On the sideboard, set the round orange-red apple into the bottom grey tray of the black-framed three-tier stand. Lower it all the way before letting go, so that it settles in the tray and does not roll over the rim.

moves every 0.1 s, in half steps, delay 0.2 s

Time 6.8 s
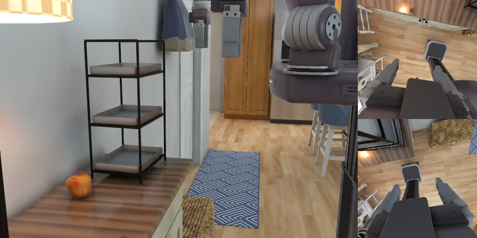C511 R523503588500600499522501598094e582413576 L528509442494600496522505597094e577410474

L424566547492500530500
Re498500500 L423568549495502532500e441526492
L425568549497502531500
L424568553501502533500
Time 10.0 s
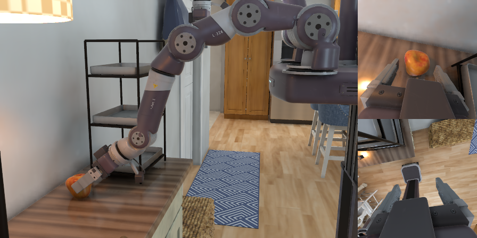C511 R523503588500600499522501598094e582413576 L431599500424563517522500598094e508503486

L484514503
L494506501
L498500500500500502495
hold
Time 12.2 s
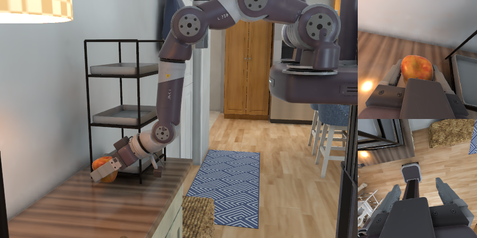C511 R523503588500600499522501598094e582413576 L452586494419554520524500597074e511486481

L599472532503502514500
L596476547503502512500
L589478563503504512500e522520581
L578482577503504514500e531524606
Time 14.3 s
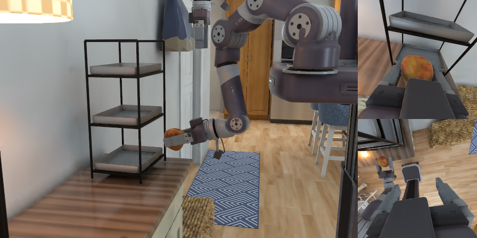C511 R523503588500600499522501598094e582413576 L494576540408529527528500596074e541492533

hold
L478502505500502502500
L453506512501502504500
L438508517501500504500
L433510521503500503500
L431512521
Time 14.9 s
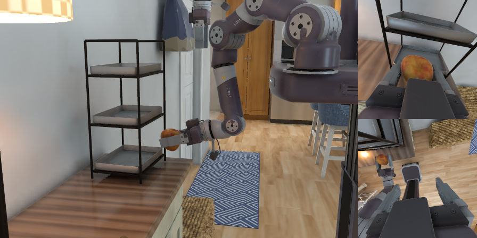C511 R523503588500600499522501598094e582413576 L487577542408527527529501596074e536494530

L433512521
L439514519
L444518516499502496500
L454520514498502492500
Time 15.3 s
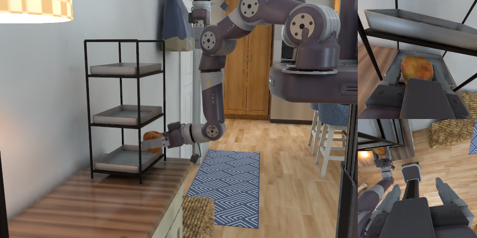C511 R523503588500600499522501598094e582413576 L472581547407526527528500596074e530499527

L462522512498502490500
L471524508496500489500
L480522504496500489500
L490520502497500488500
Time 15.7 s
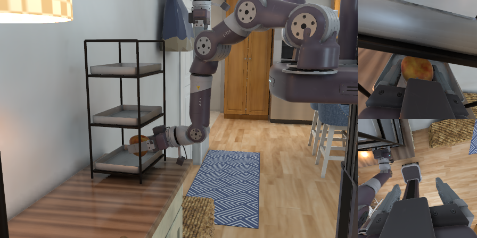C511 R523503588500600499522501598094e582413576 L462586550409531528529500596074e527502524

L496518501497500488500
L498514500498500490500
L500512498498500492500
L502512498498500492500
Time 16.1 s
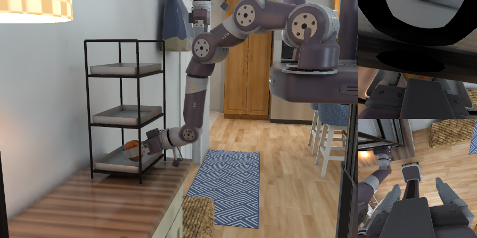C511 R523503588500600499522501598094e582413576 L460590551412539527529500596074e526502524

L502510500499500494500
hold
hold
hold
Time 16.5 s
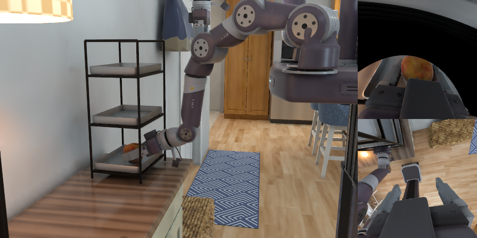C511 R523503588500600499522501598094e582413576 L459592551414543526529500596074e525502524

L503504497500500498520
hold
hold
L502498500
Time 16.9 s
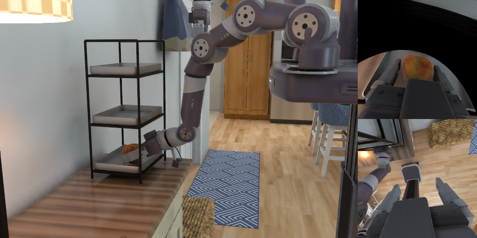C511 R523503588500600499522501598094e582413576 L459593551414544526529500596094e525503523

L512494497
L529484492
L548474484
L567466477
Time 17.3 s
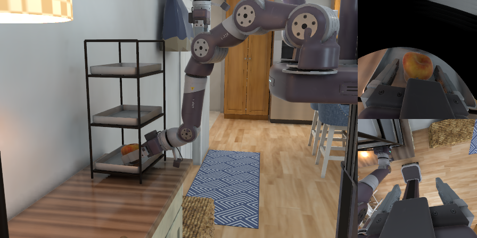C511 R523503588500600499522501598094e582413576 L462592551414544526529500596094e526501524

L582458474
L592452472
L592452472
L588454473
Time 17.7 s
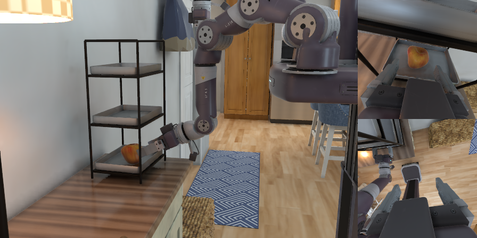C511 R523503588500600499522501598094e582413576 L478584545414544526529500596094e531490527

L575460476
L555470482
L534482489
L515492495500500502500
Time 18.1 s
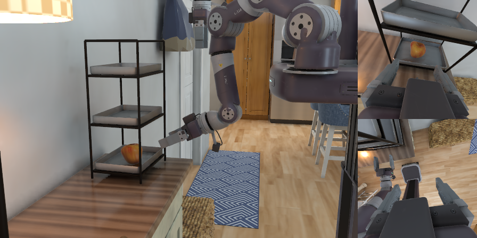C511 R523503588500600499522501598094e582413576 L494576541414544526529500596094e539483531

hold
hold
L503498497
hold
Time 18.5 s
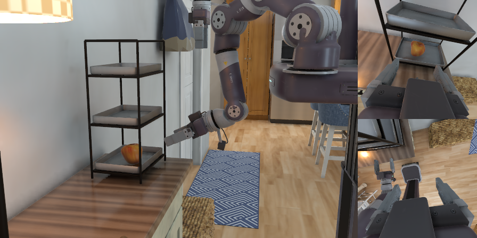C511 R523503588500600499522501598094e582413576 L496575540414544526529500596094e540482532

L502498498
hold
hold
hold
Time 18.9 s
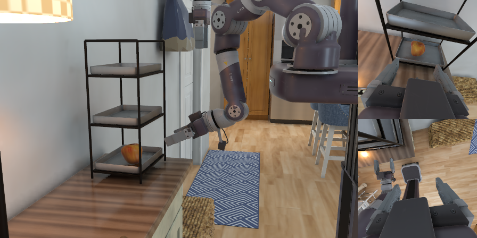C511 R523503588500600499522501598094e582413576 L496575540414544526529500596094e540482532

hold
hold
hold
hold
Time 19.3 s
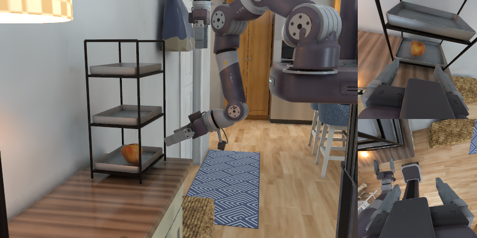C511 R523503588500600499522501598094e582413576 L496575540414544526529500596094e540482532

hold
hold
hold
hold
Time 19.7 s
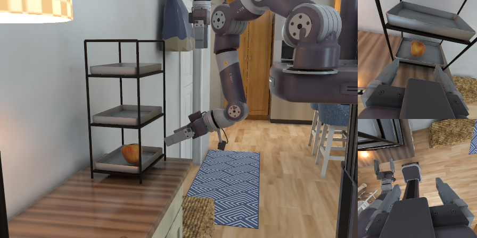C511 R523503588500600499522501598094e582413576 L496575540414544526529500596094e540482532

done
